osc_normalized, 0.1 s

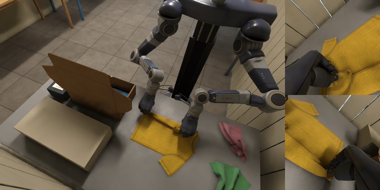R 452 -152 813, 0 0 -100, 100 -1 0, 0, tips 16 41 125, 21 53 126, 4 48 126, -13 47 122, -27 49 109. L 498 64 828, 0 0 -100, -100 1 0, 0, tips 15 -39 125, 22 -53 126, 3 -48 124, -13 -47 122, -28 -49 109. Base. Camera 912 -22 1642, -55 -21 -81, -40 92 4

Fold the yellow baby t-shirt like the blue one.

[0.010, -0.002, -0.007, 0.000, 0.000, 0.000, 1.00, 0.000, 0.000, 0.000, 0.000, 0.000, 0.000, 0.000, 0.000, 0.000, 0.000, 0.000, 0.000, 0.000, 0.000, 0.000, 0.023, -0.001, -0.019, 0.000, 0.000, 0.000, 1.00, 0.000, 0.000, 0.000, 0.000, 0.000, 0.000, 0.000, 0.000, 0.000, 0.000, 0.000, 0.000, 0.000, 0.000, 0.000, 0.000, 0.000, 0.000]
